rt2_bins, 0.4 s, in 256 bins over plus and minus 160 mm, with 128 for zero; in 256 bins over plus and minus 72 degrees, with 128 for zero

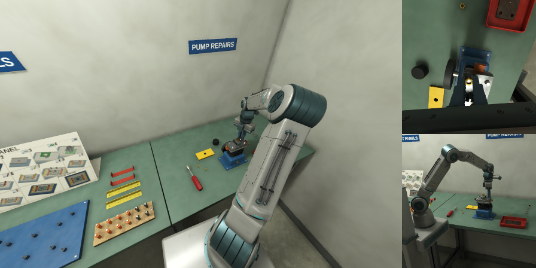R 484 -318 177, 0 0 -100, -93 -36 0, 12. Base. Head -20 41. Camera 3 121 727, 71 -26 -66, -35 -94 0

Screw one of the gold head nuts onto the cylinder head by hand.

0 128 128 126 128 128 128 255 128 128 128 128 128
